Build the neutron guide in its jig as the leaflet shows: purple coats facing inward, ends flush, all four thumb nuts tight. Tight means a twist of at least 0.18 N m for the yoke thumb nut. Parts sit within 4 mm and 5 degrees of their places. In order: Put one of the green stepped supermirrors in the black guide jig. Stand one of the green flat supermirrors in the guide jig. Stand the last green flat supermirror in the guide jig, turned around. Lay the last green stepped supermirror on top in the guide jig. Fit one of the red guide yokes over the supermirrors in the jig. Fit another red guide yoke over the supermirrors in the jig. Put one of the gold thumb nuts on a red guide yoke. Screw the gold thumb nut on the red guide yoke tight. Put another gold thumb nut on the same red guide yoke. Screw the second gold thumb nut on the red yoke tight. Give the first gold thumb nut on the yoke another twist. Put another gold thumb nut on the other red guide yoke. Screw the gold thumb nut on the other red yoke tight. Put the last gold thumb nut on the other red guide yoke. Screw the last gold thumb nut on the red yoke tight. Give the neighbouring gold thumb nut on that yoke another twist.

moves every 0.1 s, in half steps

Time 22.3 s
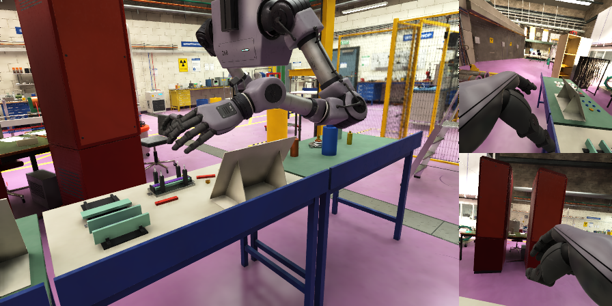C516 R420568581427568511462447576024t515527624i522566625m505566625r489540566l473538560e527530602 L477540411429566525552524582096t515512623i526395624m505394625r484394622l460398603e592535459

B529529521
B536536525
B542542529
B546547532
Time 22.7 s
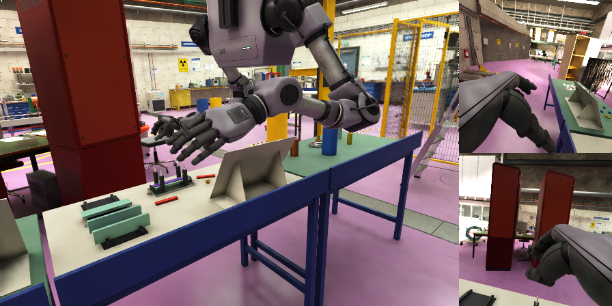C516 R415568553427568506457447573024t515527624i522566625m505566625r489540566l473538560e521530582 L483539388428566520546524585096t515512623i526395624m505394625r484394622l460398603e595535443

B547549533
B547549533
B546548533
B544545532
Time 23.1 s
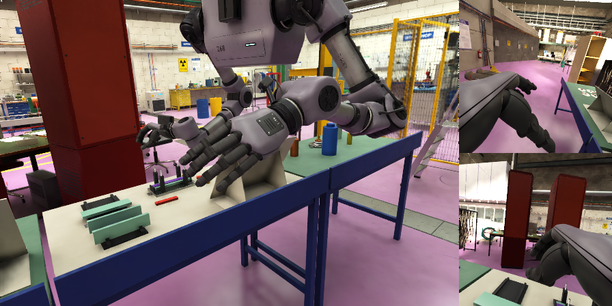C516 R411568514426568499450447569024t515527624i522566625m505566625r489540566l473538560e514530553 L495539356426566513538524589096t515512623i526395624m505394625r484394622l460398603e601535422

B538540528
B532534523
B526526518
B518517512
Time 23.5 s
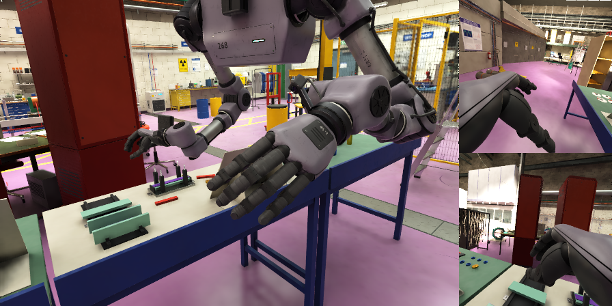C516 R411569486427568494446447565024t515527624i522566625m505566625r489540566l473538560e510530533 L506539334426566508532524592096t515512623i526395624m505394625r484394622l460398603e607535408

B508508506
hold
hold
hold
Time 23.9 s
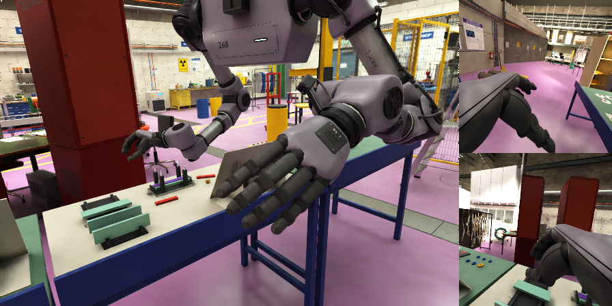C516 R411569483427568493445447564024t515527624i522566625m505566625r489540566l473538560e510530530 L507539331426566507531524592096t515512623i526395624m505394625r484394622l460398603e608535406

hold
hold
R496510498500502494500
R494520494500504488500
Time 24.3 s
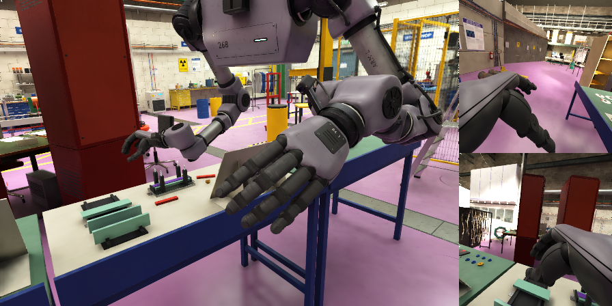C516 R411570482428569494444448565024t515527624i522566625m505566625r489540566l473538560e510530529 L507539331426566507531524592096t515512623i526395624m505394625r484394622l460398603e608535406

R488536488501506480500
R484550485501508472500
R479568481501510462500
R475580477500512454500
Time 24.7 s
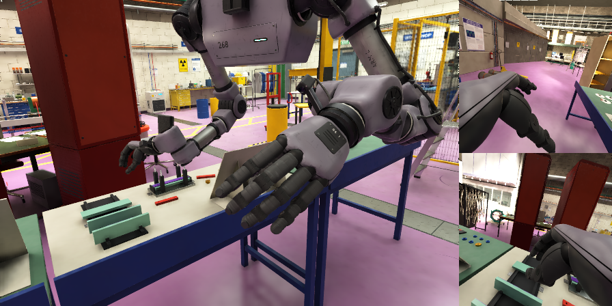C516 R408582479445583498438461568024t515527624i522566625m505566625r489540566l473538560e505536523 L507539331426566507531524592096t515512623i526395624m505394625r484394622l460398603e608535406

R473588473500514450500
R471590473500514448500
R473588473500514450500
R475584475500514452500
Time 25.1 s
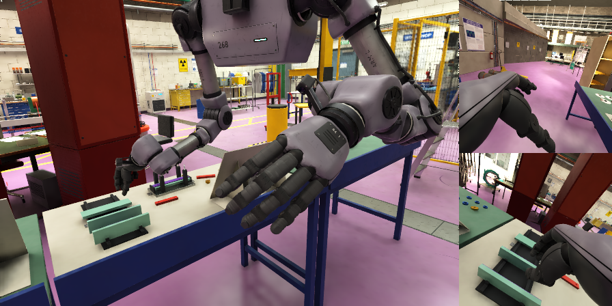C516 R403601474477597501435484575024t515527624i522566625m505566625r489540566l473538560e491544512 L507539331425566507530524592096t515512623i526395624m505394625r484394622l460398603e608535406

R477572477499512458500
R481560481497510466500
R488542488499506476500
R494526492499504484500
